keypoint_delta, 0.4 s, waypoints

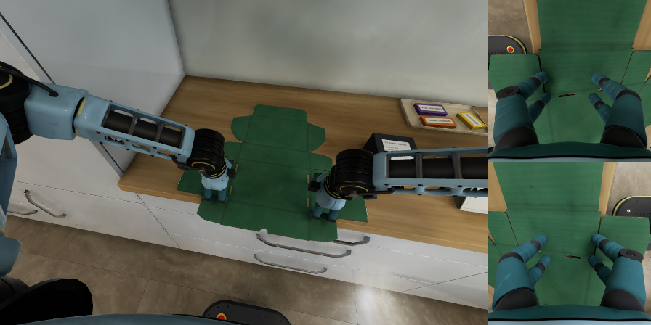R 207 538 279, 3 97 25, -17 25 -95, 61, tips 19 -39 131, 19 39 131, -19 38 131, -19 -38 131. L -64 539 329, 4 97 25, 18 -25 95, 60, tips 19 38 131, 19 -38 131, -19 -38 131, -19 39 131. Base. Head 10 53. Camera 564, 0 80 60, 100 0 0

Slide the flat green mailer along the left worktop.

R490476489501497499504497514t500506500i500493500m500493499r500508500 L498469505501499506508502491t500500500i500494501m500493500r500500500 B500500500
